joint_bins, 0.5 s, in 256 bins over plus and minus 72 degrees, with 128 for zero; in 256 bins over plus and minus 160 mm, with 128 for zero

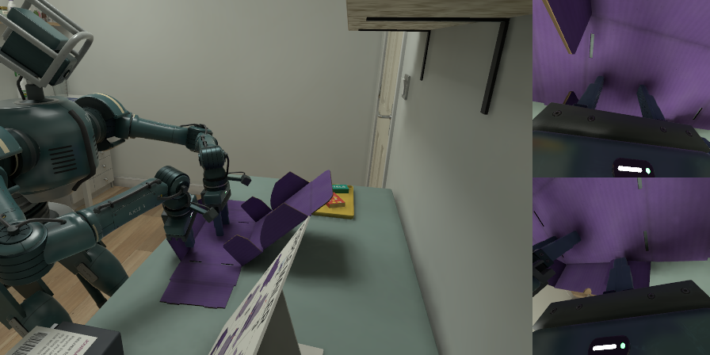R joints 72 34 -75 102 87 -78 62, 446 -50 35, -1 37 -93, 5 -93 -37, 0. L joints 75 26 -79 94 70 -93 69, 491 85 16, 12 1 -99, 6 -100 0, 60. Torso joints 314. Base. Camera 789 -811 523, -18 92 -35, 98 19 2

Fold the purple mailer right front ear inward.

132 119 130 104 131 124 114 1 128 128 128 128 128 128 128 140 128 128 128 128
